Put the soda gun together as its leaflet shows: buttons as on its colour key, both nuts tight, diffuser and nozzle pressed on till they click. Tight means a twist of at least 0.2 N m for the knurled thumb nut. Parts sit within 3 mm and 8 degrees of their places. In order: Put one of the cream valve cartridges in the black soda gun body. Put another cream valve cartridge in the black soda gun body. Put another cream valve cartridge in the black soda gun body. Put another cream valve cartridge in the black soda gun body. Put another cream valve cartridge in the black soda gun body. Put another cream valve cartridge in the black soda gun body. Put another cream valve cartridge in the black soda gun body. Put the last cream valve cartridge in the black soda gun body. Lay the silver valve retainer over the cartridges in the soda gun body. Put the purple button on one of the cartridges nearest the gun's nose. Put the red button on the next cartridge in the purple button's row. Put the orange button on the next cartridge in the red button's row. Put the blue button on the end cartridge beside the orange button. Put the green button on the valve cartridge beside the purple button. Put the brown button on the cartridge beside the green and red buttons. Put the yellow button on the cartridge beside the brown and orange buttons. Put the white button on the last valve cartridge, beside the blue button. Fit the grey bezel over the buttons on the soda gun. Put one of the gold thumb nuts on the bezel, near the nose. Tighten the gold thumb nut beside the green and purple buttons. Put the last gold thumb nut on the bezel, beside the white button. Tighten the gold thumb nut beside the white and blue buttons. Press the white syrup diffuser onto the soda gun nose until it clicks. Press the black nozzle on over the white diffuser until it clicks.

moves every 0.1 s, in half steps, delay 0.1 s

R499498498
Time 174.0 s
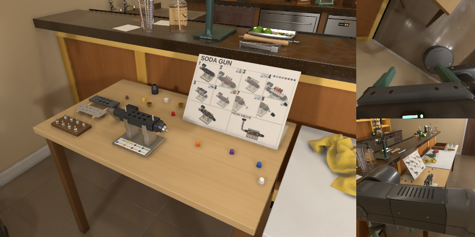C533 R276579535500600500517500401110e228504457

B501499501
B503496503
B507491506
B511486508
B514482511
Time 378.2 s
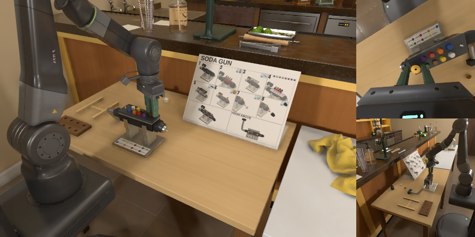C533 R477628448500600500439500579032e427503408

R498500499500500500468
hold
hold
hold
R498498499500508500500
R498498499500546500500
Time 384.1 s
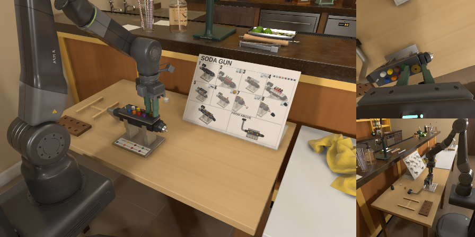C533 R477628448500600500575500433033e427503408

R498500499500392500500
R499498498500394500500
R501498498500394500500
R500500500501392498500
R498500499501392498500
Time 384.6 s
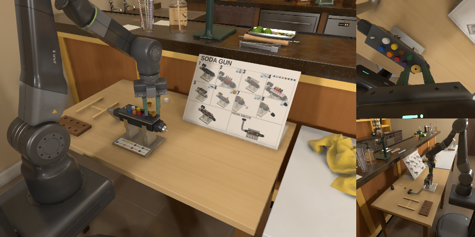C533 R477628448500600500596500529033e427503408

R498498499500392500500
R501500498500392500500
R501500498500392500500
R498500499500392500500
R498498499500392500500
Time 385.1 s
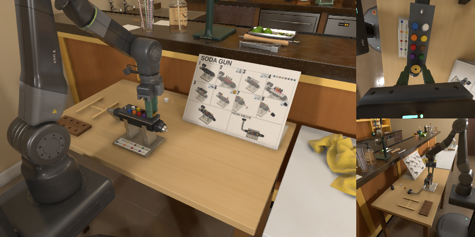C533 R477628448500600500524500597033e427503408

R498498499500392500500
R500498500500392500500
R500500500500418500500
R500500500500462500500
R499500498502490501500
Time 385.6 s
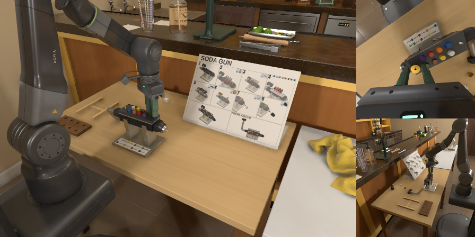C533 R477628448500600500441500580033e427503408

hold
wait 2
R500498500500500500468
hold
hold
R498500499
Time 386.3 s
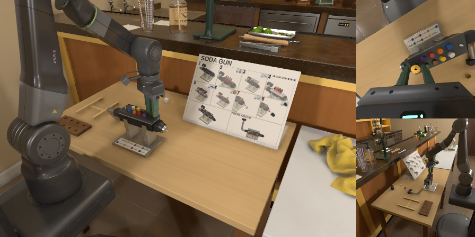C533 R477628448500600500439499579033e427503408

hold
hold
R498500499500526500500
R498500499500568500500
R498500499498598499500
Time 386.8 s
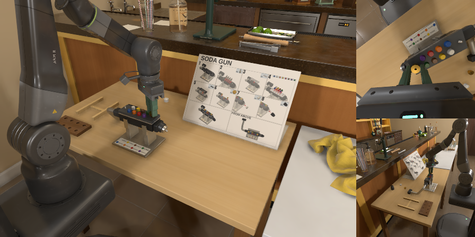C533 R477628448500600500452499588024e427503408

R498500499498608499500
R498500499500608500500
R498500499500608500500
R498500499500608500500
R498500499500608500500
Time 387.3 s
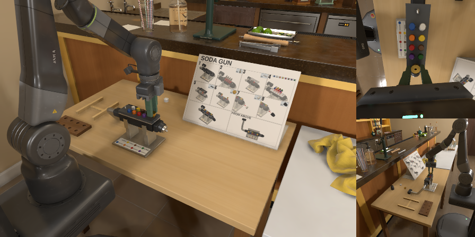C533 R477628448500600500549500587024e427503408

R498500499500608500500
R498500499500608500500
R498500499500608500500
R498500499500608500500
R498500499500608500500
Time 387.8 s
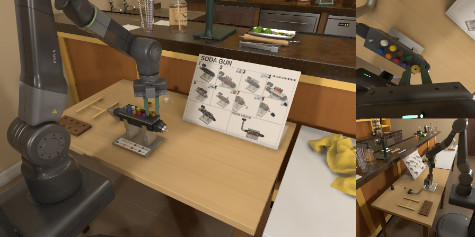C533 R477628448500600500600500503024e427503408

R498500499500608500500
R498500499500608500500
R498500499500608500500
R498500499500608500500
R498500499500608500500
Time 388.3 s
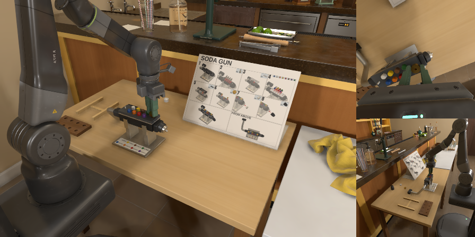C533 R477628448500600500554500416024e427503408

R498500499500608500500
R498500499500608500500
R498500499500608500500
R498500499500608500500
R498500499500608500500
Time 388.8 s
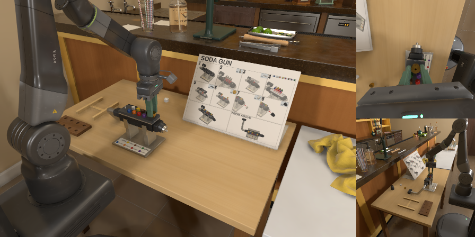C533 R477628448500600500456500410024e427503408

R498500499500608500500
R498500499500608500500
R498500499500608500500
R498500499500608500500
R498500499500608500500
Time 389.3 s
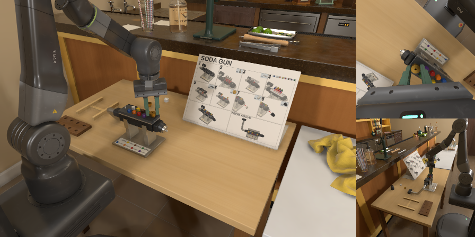C533 R477628448500600500400500492024e427503408

R498500499500584500500
R498500499500540500500
R498500499500510500500
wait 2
R498500499500500500510
R498500499500500500508
hold
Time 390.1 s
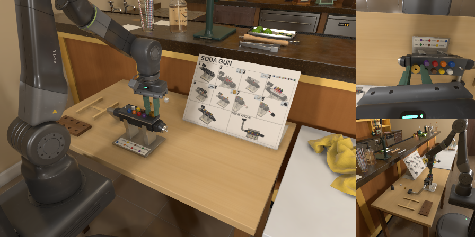C533 R477628448500600500408500540024e427503408

hold
hold
hold
R500498500500476500500
R500498500500432500500
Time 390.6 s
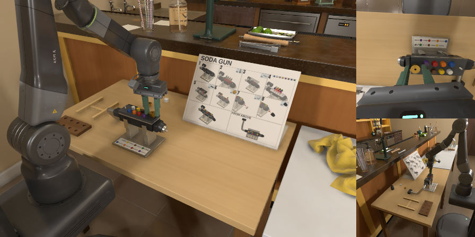C533 R477628448500600500407500537032e427503408

R499500498500402500500
R499500498500394500500
R500498500502392501500
R500498500502392501500
R498500499500392500500
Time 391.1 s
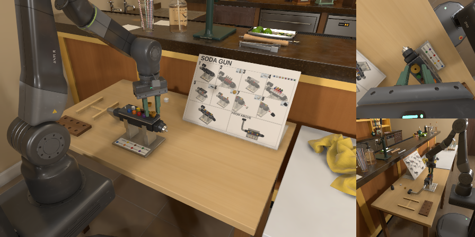C533 R477628448500600500415500448032e427503408

R498500499500392500500
R500500500500392500500
R501498498500392500500
R499498498500392500500
R498500499500392500500
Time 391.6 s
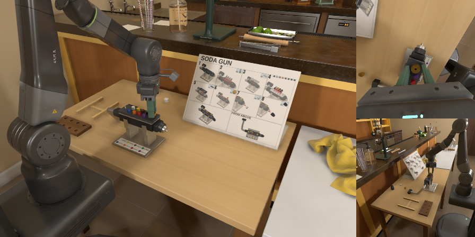C533 R477628448500600500501500400032e427503408

R500500500500392500500
R500500500501392498500
R499498498501392498500
R499498498500392500500
R498500499500394500500
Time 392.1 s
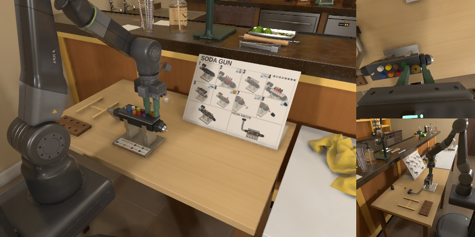C533 R477628448500600500586500449032e427503408

R500500500500394500500
R498500499500392500500
R498500499500392500500
R500498500500392500500
R501498498501392498500
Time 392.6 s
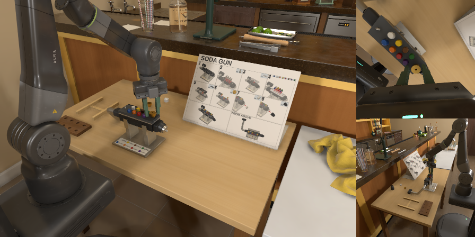C533 R477628448499600500588500547032e427503408

R501500498501392498500
R498500499500392500500
R498500499500392500500
R498498499500392500500
R498498499500392500500
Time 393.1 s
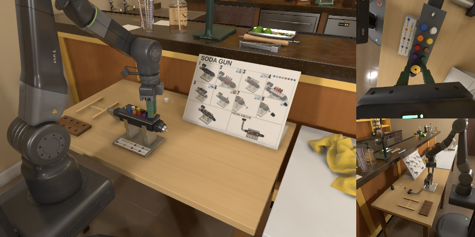C533 R477628448500600500505500600032e427503408

R500498500500392500500
R500500500500418500500
R501500498500462500500
hold
R498498499
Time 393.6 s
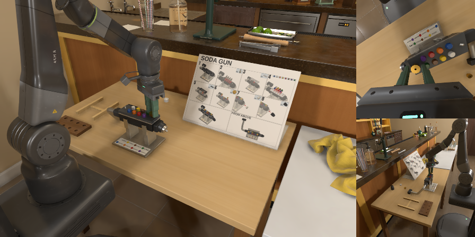C533 R477628448500600500440500580032e427503408

R498498499502500499500
hold
R499500498500500500500
hold
R500500500500500500468
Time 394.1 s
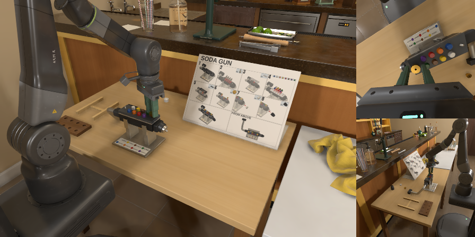C533 R477628448500600500440500580032e427503408

hold
hold
hold
hold
hold
R498498499500508500500
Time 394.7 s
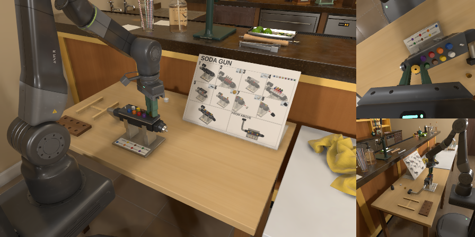C533 R477628448500600500440500580023e427503408

R498498499500546500500
R498498499500586500500
R498498499500604500500
R498500499500608500500
R498498499500608500500
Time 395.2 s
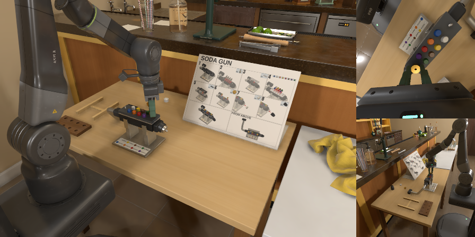C533 R477628448500600500491500600023e427503408

R498498499500606500500
R498498499500606500500
R498500499500608500500
R498498499500608500500
R498498499500608500500
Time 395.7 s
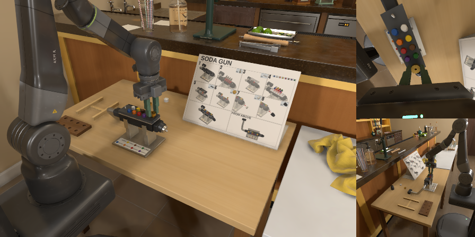C533 R477628448500600500580500560023e427503408

R498498499502608501500
R498500499502608501500
R498498499500608500500
R498498499500608500500
R498498499500608500500
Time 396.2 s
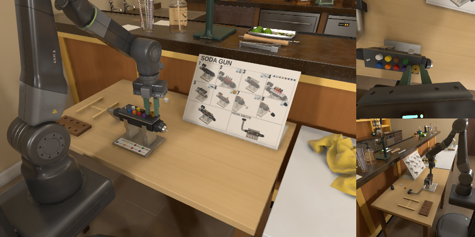C533 R477628448500600500593500462023e427503408

R498500499500608500500
R498498499500608500500
R498498499500608500500
R498498499502608501500
R498500499502608501500
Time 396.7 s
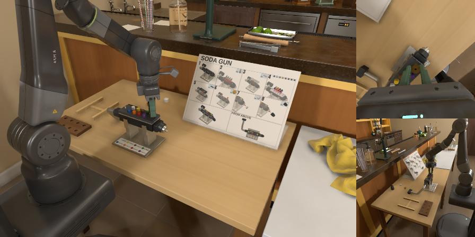C533 R477628448500600500515500401023e427503408

R498498499500606500500
R498498499500606500500
R498498499500608500500
R498498499500608500500
R498498499500608500500
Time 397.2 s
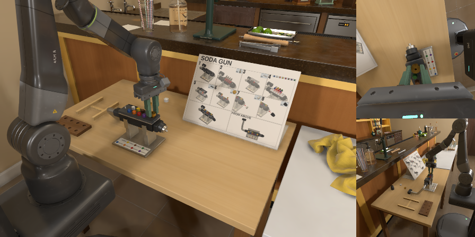C533 R477628448500600500424500435023e427503408

R498498499500608500500
R498498499500608500500
R498498499500600500500
R498498499500562500500
R498498499500522500500
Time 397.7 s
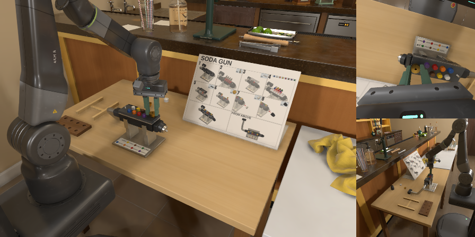C533 R477628448500600500404500530023e427503408

hold
hold
R498498499500500500510
R498498499500500500509
hold
hold
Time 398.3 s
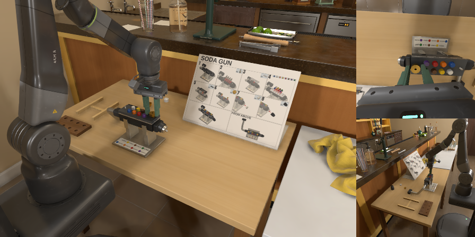C533 R477628448500600500408500539033e427503408

R500500500500492500500
R501500498500454500500
R499500498500414500500
R498498499500396500500
R498498499500392500500
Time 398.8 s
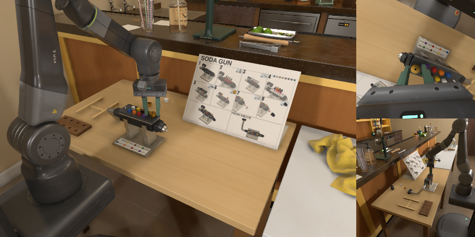C533 R477628448500600500400500496032e427503408

R500500500500392500500
R500500500500392500500
R498500499500392500500
R499498498500392500500
R499498498500392500500
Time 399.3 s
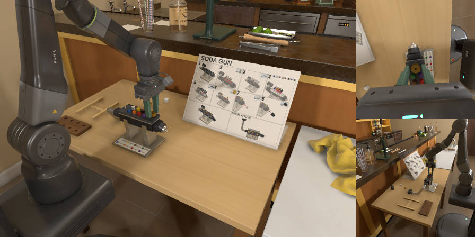C533 R477628448500600500452500412032e427503408

R500500500500392500500
R500500500500392500500
R498500499500392500500
R499498498500392500500
R499498498500392500500
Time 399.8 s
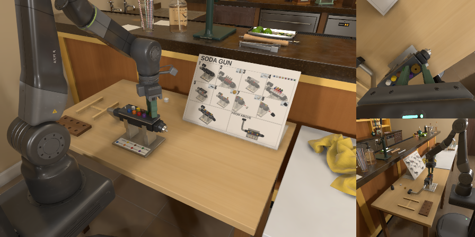C533 R477628448500600500551500414032e427503408

R500500500500394500500
R500500500500394500500
R498500499500392500500
R498498499500392500500
R498498499500392500500
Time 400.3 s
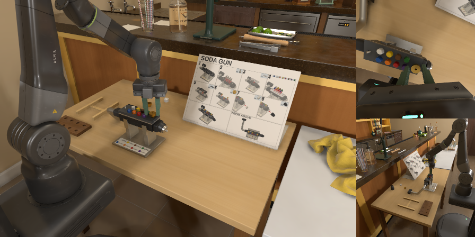C533 R477628448500600500600500499032e427503408

R501500498501392498500
R501500498501392498500
R498498499500392500500
R498498499500392500500
R500500500500392500500
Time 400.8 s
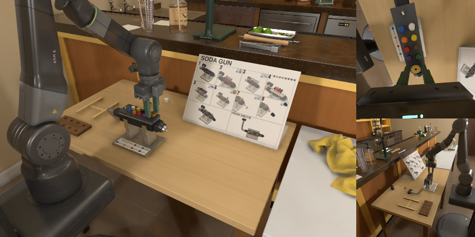C533 R477628448500600500553500585032e427503408

R500500500500392500500
R500500500501392498500
R499498498501392498500
R499498498500400500500
R498500499500438500500
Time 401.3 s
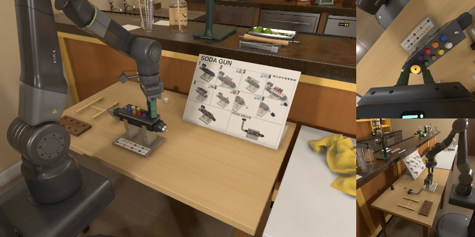C533 R477628448500600500455500589032e427503408

hold
R498498499500498500500
hold
R501500498500500500468
hold
